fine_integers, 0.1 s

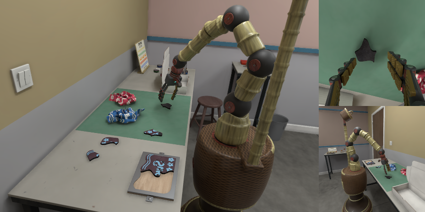R 379 -363 74, 22 -21 -95, 85 52 8, 79. Base. Camera 346 977 653, 5 -90 -43, -100 -8 5
37891,-36330,7408,14078,24640,-1070,7918,0,0,0

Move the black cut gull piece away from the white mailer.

37720,-39389,7014,15711,23125,-1179,7918,-4,-1,-1
